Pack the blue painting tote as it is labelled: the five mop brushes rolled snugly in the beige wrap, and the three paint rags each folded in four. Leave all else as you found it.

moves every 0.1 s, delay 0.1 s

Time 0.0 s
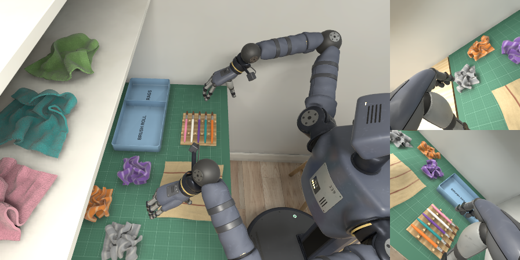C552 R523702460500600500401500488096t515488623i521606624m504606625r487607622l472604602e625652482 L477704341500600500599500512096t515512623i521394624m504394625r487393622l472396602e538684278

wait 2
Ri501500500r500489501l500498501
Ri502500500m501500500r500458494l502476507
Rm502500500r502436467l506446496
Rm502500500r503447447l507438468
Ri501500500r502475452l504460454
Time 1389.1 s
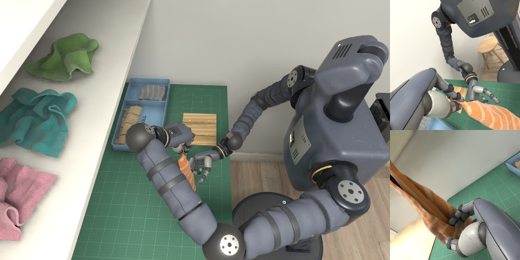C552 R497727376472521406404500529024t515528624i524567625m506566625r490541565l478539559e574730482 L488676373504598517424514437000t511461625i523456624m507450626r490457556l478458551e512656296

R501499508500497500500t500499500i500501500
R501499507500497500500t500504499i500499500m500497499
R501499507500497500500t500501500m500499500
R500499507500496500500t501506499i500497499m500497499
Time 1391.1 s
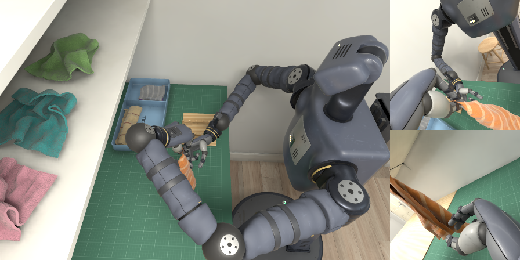C552 R497725390499521402400500501018t515530624i524563626m506564625r490541565l478539559e568708502 L488676373504598517424514437000t511461625i523456624m507450626r490457556l478458551e512656296

hold
hold
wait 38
R502500496499506500500t500499500i500501500
R503501493499513501500m500501500
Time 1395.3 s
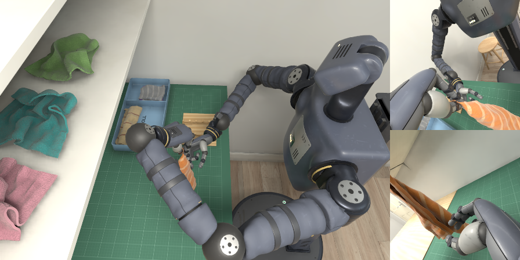C552 R497725390498521402400500502018t515530624i524563626m506564625r490541565l478539559e568708502 L488676373504598517424514437000t511461625i523456624m507450626r490457556l478458551e512656296

R504501492499516501500e526537477
R503501492498517500500t500499500i500501500e524535474
R502501492498516500500e524534470
R503501492499516500500t500499500i500501500m500501500e524533467
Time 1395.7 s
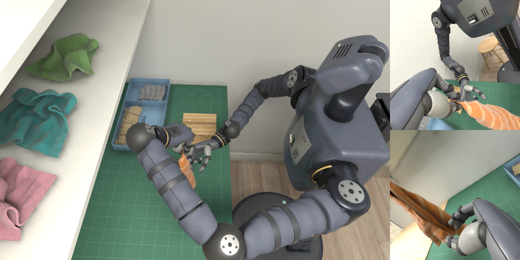C552 R498725387475519405403500525020t515529624i524564626m506564625r490541565l478539559e578722493 L488676373504598517424514437000t511461625i523456624m507450626r490457556l478458551e512656296

R503501492499515500500e522529466
R502501492499513501500e519523468
R501500493499508501500e511514478
R500500494e503507489
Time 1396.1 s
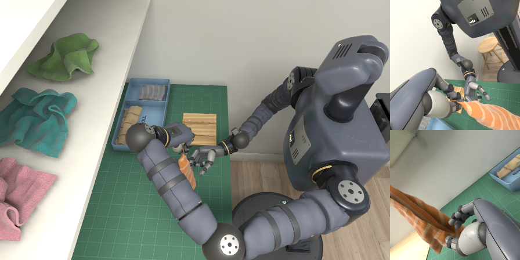C552 R498726384456517412410500545021t515529624i524565626m506565626r490541565l478539559e587735479 L488676373504598517424514437000t511461625i523456624m507450626r490457556l478458551e512656296

R500501495e499503494
R500501495e499502495
R500500494e498502495
R500500494e498502495
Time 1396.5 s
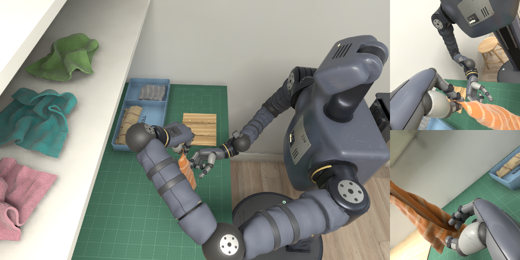C552 R498726382455517412411500545021t515529624i524565626m506565626r490541565l478539559e588737475 L488676373504599517424514437000t511461625i523456624m507450626r490457556l478458551e512656296

R500500495e498502495
R500500495e498502495
R500500495e498502495
R500500495e499502495
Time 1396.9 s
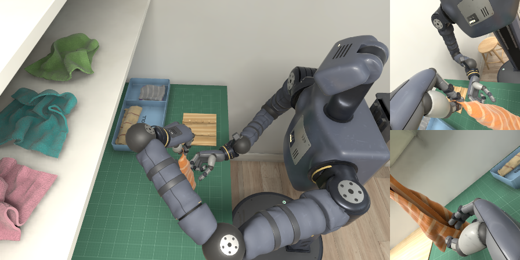C552 R498726379455517412411500545021t515529624i524565626m506565626r490541565l478539559e587738473 L488676373504598517424514437000t511461625i523456624m507450626r490457556l478458551e512656296

R500501494
R500501494
R500500495
R500500496
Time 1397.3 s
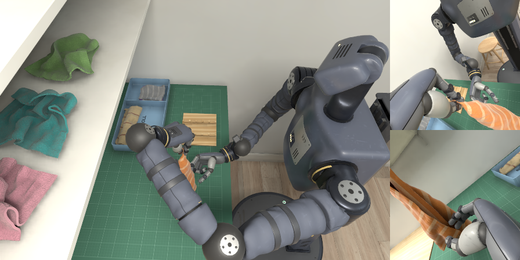C552 R498726377455517412411500545021t515529624i524565626m506565626r490541565l478539559e587739471 L488676373504598517424514437000t511461625i523456624m507450626r490457556l478458551e512656296

R500500497
hold
hold
hold
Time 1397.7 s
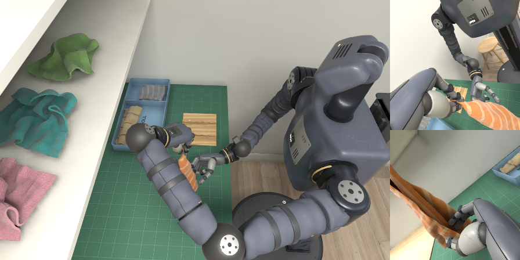C552 R498726376455517412411500545021t515529624i524565626m506565626r490541565l478539559e586739469 L488676373504598517424514437000t511461625i523456624m507450626r490457556l478458551e512656296

hold
hold
hold
hold
hold
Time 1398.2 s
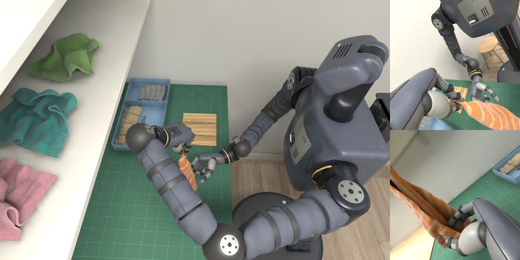C552 R498726376455517412411500545021t515529624i524565626m506565626r490541565l478539559e586739469 L488676373504598517424514437000t511461625i523456624m507450626r490457556l478458551e512656296

hold
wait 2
R500501499500504500500
R501501498500507500500
R502501497500509500500
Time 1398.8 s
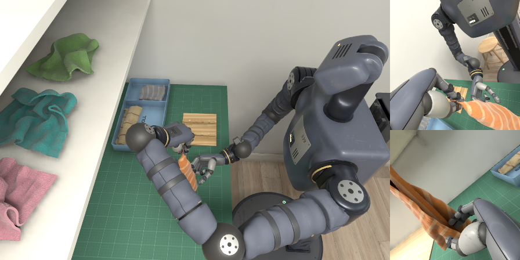C552 R498727376452517414413500549021t515529624i524565626m506565626r490541565l478539559e587740468 L488676374504599517424514437000t511461625i523456624m507450626r490457556l478458551e512656296

R502501497500510500500
R501501497500510500500
R501501498500508500500t500503500i500497500m500497500
R500501499500505500500t500504499i500497499m500498499
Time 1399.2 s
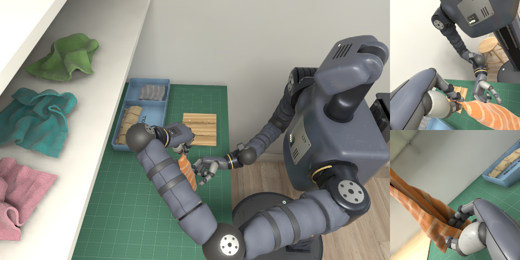C552 R498727375441517421420500560021t515529624i524565626m506565626r490541565l478539559e594744457 L488676373504598517424514437000t511461625i523456624m507450626r490457556l478458551e512656296

Rt500503500i500496500m500497500
R499500501i500498500
R499500502t500505499i500497499m500497499r500500499l501500499
Rt500504500i500496500m500495500r500500501l501500501
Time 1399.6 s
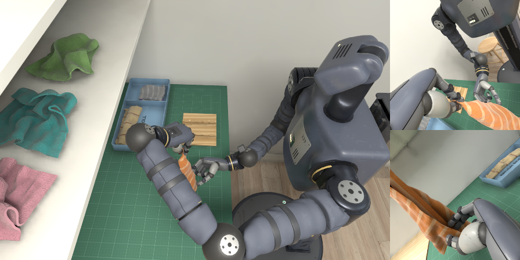C552 R497727375438517423422500563015t515532624i524561626m506562625r490541565l478539559e596745454 L488676373504598517424514437000t511461625i523456624m507450626r490457556l478458551e512656296

R499500501i500495500
Rt500502501m500496501
R499500501t500503501i500494500m500495500
Rt500504500i500495500m500495500
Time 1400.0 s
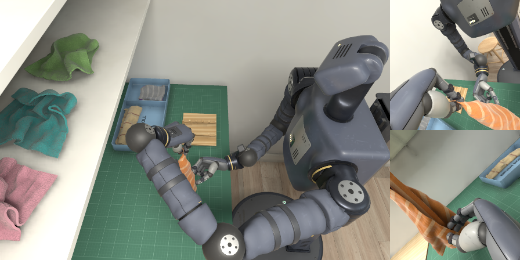C552 R497727375438517423422500562005t515536624i524556626m506557626r490541566l479539560e595744454 L488676373504598517424514437000t511461625i523456624m507450626r490457556l478458551e512656296

Rt500505500i500494500m500494500
Rt500506500i500494499m500495500
Ri500494499m500494500
Rt500508499m500494499
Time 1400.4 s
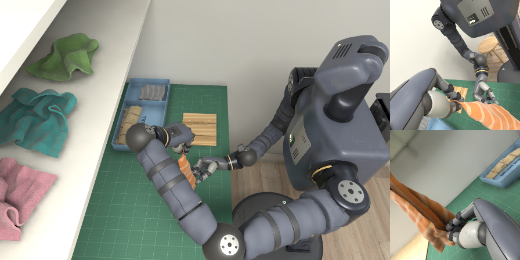C552 R497727376438517423422500562000t515539626i524550626m506552626r490541566l479539560e595744455 L488676373504598517424514437000t511461625i523456624m507450626r490457556l478458551e512656296

Ri499498499m500497498
Rt500511497i499497499m500495497r500500499l500500499
Rt501516494i498495498m499492495r500500497l500500497
Rt501518493i498494497m499490495
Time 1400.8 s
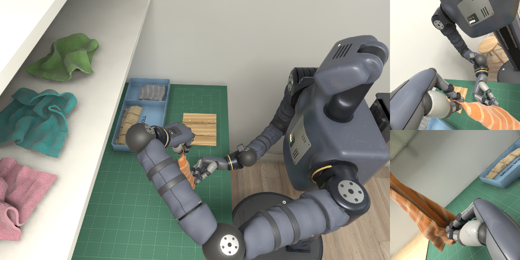C552 R497727376438517423422500562000t515540626i524547625m507552627r490541566l479539560e595744455 L488676373504598517424514437000t511461625i523456624m507450626r490457556l478458551e512656296

Rr500500497
Rt501517494r500500497l501501497
hold
Rr500500497
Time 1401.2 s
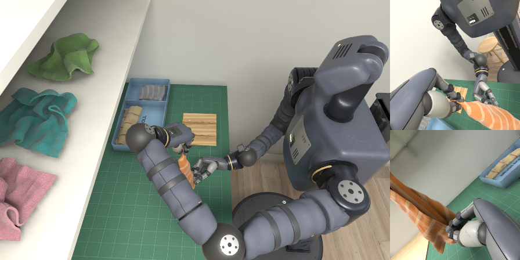C552 R497727376438517423422500562000t515541625i524547624m507551626r490541562l479540556e595744455 L488676373504598517424514437000t511461625i523456624m507450626r490457556l478458551e512656296

Rr500500497l500500498
Rl500500498
Rr500501497l500500498
Rl500501498
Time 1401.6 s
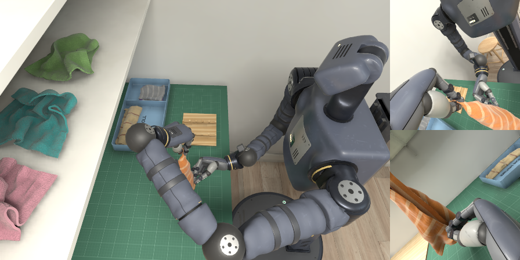C552 R497727376438517423422500562000t515541625i524547624m507551627r490541559l479540553e595744455 L488676373504598517424514437000t511461625i523456624m507450626r490457556l478458551e512656296

Rr500501498
hold
Rr499501499l500501499
hold
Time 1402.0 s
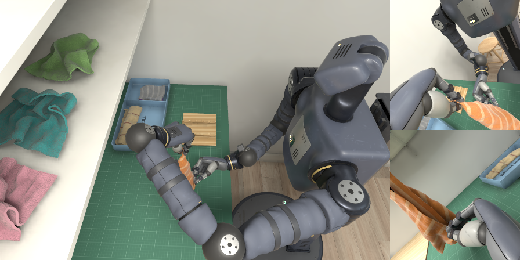C552 R497727376438517423422500562000t515541625i524547624m507551627r490542557l479541552e595744455 L488676373504598517424514437000t511461625i523456624m507450626r490457556l478458551e512656296

hold
Rr500501499
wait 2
R501499502e497499504
R501498505
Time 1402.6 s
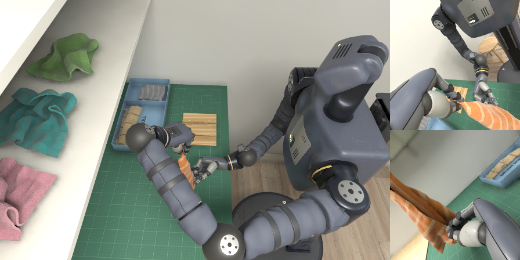C552 R497727376438517423422500562000t515541625i524547624m507551627r490543556l478542551e595744455 L488676373504598517424514437000t511461625i523456624m507450626r490457556l478458551e512656296

R501498507
R501499507
R501499506
R501499506
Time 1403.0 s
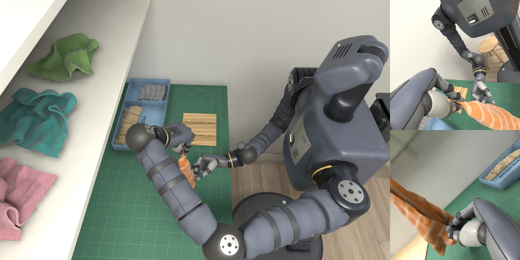C552 R497727378438517423422500562000t515541625i524547624m507551627r490543556l478542551e595744457 L488676373504598517424514437000t511461625i523456624m507450626r490457556l478458551e512656296

R501499507
R501499507
R501498506
R501498506
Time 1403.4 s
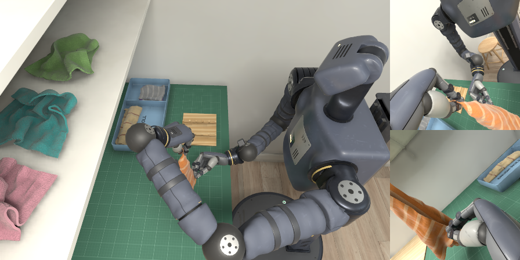C552 R498726381438517423422500562000t515541625i524547624m507551627r490543556l478542551e596743460 L488676373504598517424514437000t511461625i523456624m507450626r490457556l478458551e512656296

R501499507
R501499506
R500499504
R500499502
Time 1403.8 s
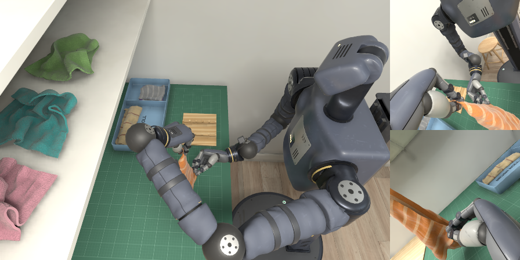C552 R498726384438517423422500562000t515541625i524547624m507551627r490543556l478542551e597742462 L488676373504598517424514437000t511461625i523456624m507450626r490457556l478458551e512656296

hold
hold
hold
R499498503502500499500 L499500499500494500500
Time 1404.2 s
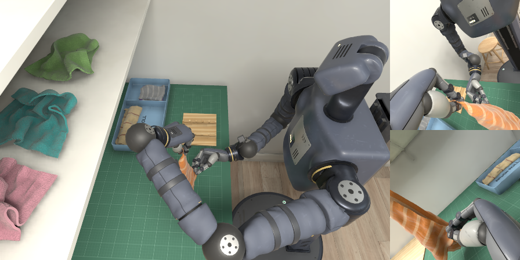C552 R498725384438517423422500562000t515541625i524547624m507551627r490543556l478542551e597742463 L488676373504598517424514437000t511461625i523456624m507450626r490457556l478458551e512656296

R498497506504499499500 L498500498501488499500
R497496507505498499500 L498501497501485499500
R497495507505498498500 L498501497501485499500
R496495508505498498500e485493515 L498501497501485499500
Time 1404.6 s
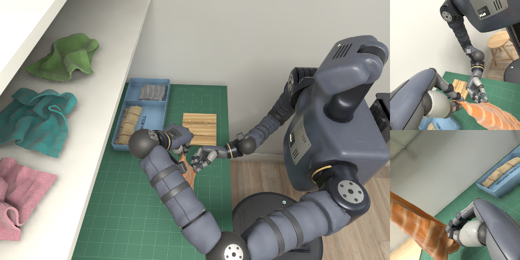C552 R497724387440522423421498561000t515541625i524547624m507551627r490543556l478542551e594741466 L487677373502598518436515425000t511461625i523455624m507450626r490457556l478458551e514657292

R497496507504498499500e487493514 L497501497501485499500
R497496507504498499500 L497501497501485499500
R497495508505499499500 L498500497502485499500e510498483
R496495508505499499500 L498500497502485499500
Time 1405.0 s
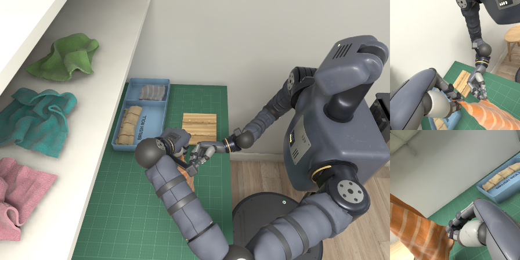C552 R496723390443529423419495559000t515541625i524547624m507551626r490543556l478542551e589738472 L486677371500598520455517413000t511461625i523455624m507450626r490457556l478458551e517658285

R496495507504498499500 L498501497501485499500
R497496507504498498500 L498502498501485499500
R497496507505498498500 L498501498501485499500
R496495507505498499500 L498501497501485498500
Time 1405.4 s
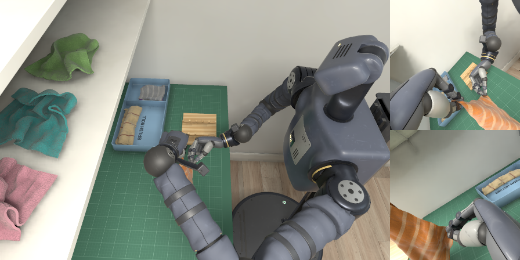C552 R494721393445535424418493556000t515541625i524547624m507551626r490543556l478542551e584735477 L485678370496598521476520405000t512461625i523455624m507450626r490457556l478458551e521657278

R496494507505499499500 L498501497501485499500
R496494507505498499500 L497502497501485499500
R495494507507498499500 L496502496501485498500e509495490
R494492507508498499500 L496502496502485498500e511494488
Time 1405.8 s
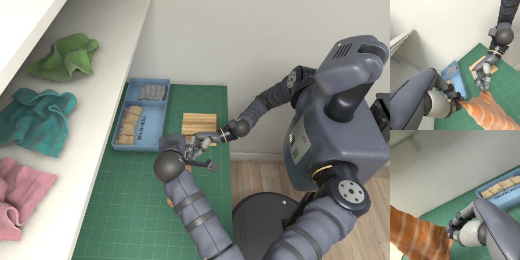C552 R493719396448542426416490553000t515541625i524547624m507551626r490543556l478542551e579732481 L483678369494598521498521402000t512461625i523455624m507450626r490457556l478458551e525657273

R494492507508498498500 L496503496502485498500
R494492507508497498500 L496504495502486498500
R494491506509497498500 L496504495502486498500
R494491506509498499500 L496504496502485498500
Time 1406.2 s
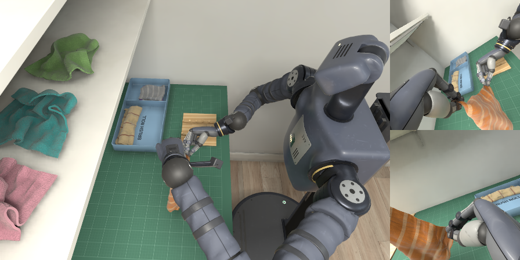C552 R490716399452552430414486549000t515541625i524547624m507551626r490543556l478542551e572726486 L481680367492597523520524405000t512461625i523455624m507450626r490457556l478458551e529655269

R494491506508498499500 L496504496502485498500
R494491506508497498500 L496504495501485498500
R494491506509497498500e481484508 L496503496501485499500
R494491506509498499500 L496503496502485499500
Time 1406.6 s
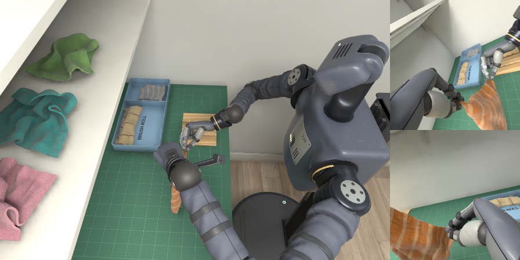C552 R488712402456562435412482543000t515541625i524547624m507551626r490543556l478542551e565721488 L479682365490597523542525413000t512461625i523455624m507450626r490457556l478458551e532654265

R494491506509498499500 L496504496502485498500e506493496
R494491505509497499500 L496504496502485498500
R495491505508497499500 L496504496502485498500
R495489505509498498500 L496505496503485498500
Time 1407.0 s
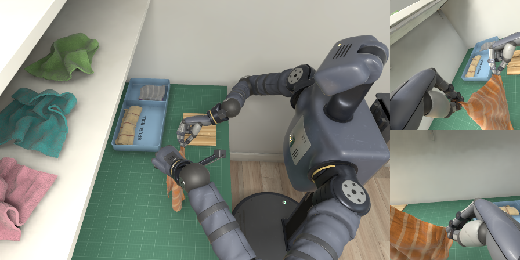C552 R485709405459571443410478537000t515541625i524547624m507551626r490543556l478542551e558715491 L477683364487596523561526425000t512461625i523455624m507451626r490457556l478458551e535652264

R494487504511498499500 L496506496503484498500
R494486503512497499500 L496508495504483498500
R495485502513497499500 L496508495505483499500
R495484501513498499500 L496508496505483499500
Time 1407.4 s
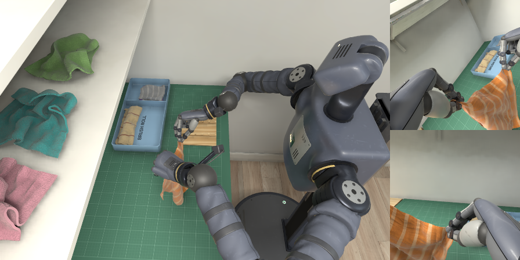C552 R483704407463580454408475530000t515541625i524547624m507551626r490543556l478542551e550709490 L475686362484595525578528444000t512461625i523455624m507451626r490457556l478458551e536652263

R495485501513498499500 L496508496505483499500
R495485502513498499500 L496508496505483499500
R495484501513497499500e480479494 L496509497505483499500e496504503
R495484501513497499500e481478494 L496509497505483499500
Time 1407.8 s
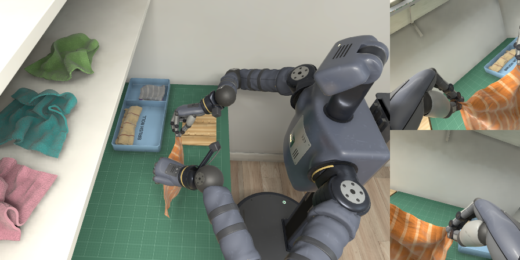C552 R481697408465589469407471521000t515541625i524547624m507551626r490543556l478542551e541702487 L473690360479594528589530467000t512461625i524455624m507451626r490457556l478458551e535655263

R496485501512498500500e484481494 L496508497505484500500
R498491500507499500500 L498504498503490500500
R499497500
hold
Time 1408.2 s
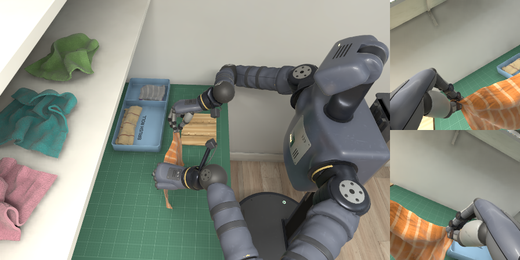C552 R479692409467592481406469515000t515541625i524547624m507551626r490543556l478542551e534694485 L472692359474592529594531486000t513461625i524455624m507451625r490457556l478458551e533657264

hold
L500500500
hold
hold
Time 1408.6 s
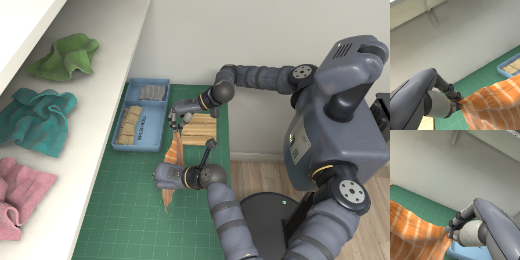C552 R479692409467592481406469515000t515541625i524547624m507551626r490543556l478542551e534694485 L472692359474592528594531486000t513461625i524455624m507451625r490457556l478458551e533657264

L500500499
hold
hold
hold
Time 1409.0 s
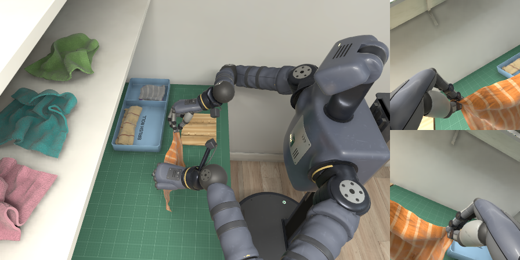C552 R479692409467592481406469515000t515541625i524547624m507551626r490543556l478542551e534694485 L472692359474592528594531486000t513461625i524455624m507451625r490457556l478458551e533657264

hold
hold
hold
hold
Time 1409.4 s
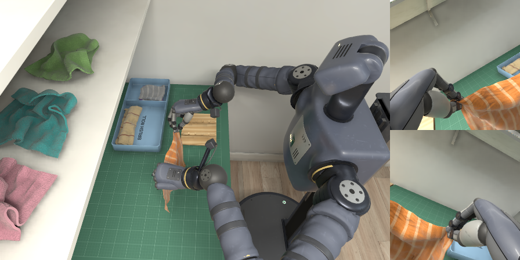C552 R479692409467592481406469515000t515541625i524547624m507551626r490543556l478542551e534694485 L472692359474592528594531486000t513461625i524455624m507451625r490457556l478458551e533657264

hold
hold
hold
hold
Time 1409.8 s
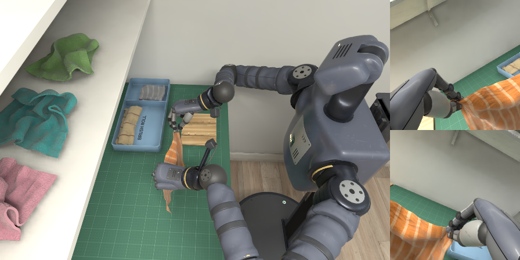C552 R479692409467592481406469515000t515541625i524547624m507551626r490543556l478542551e534694485 L472692359474592528594531486000t513461625i524455624m507451625r490457556l478458551e533657264

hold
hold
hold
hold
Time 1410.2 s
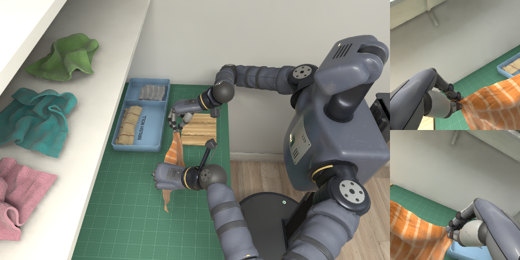C552 R479692409467592481406469515000t515541625i524547624m507551626r490543556l478542551e534694485 L472692359474592528594531486000t513461625i524455624m507451625r490457556l478458551e533657264

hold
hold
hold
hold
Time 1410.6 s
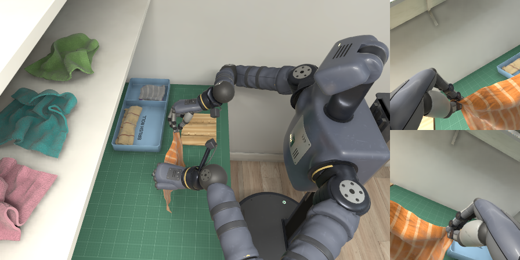C552 R479692409467592481406469515000t515541625i524547624m507551626r490543556l478542551e534694485 L472692359474592528594531486000t513461625i524455624m507451625r490457556l478458551e533657264

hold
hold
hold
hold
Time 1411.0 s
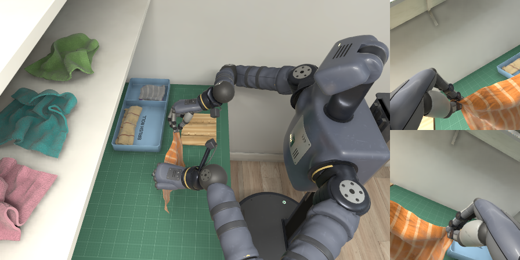C552 R479692409467592481406469515000t515541625i524547624m507551626r490543556l478542551e534694485 L472692359474592528594531486000t513461625i524455624m507451625r490457556l478458551e533657264

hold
R506503499 L505504499
R512506499500501499500 L510508497500501499500
R514508499 L512510496
R514508498 L512510496500501499500
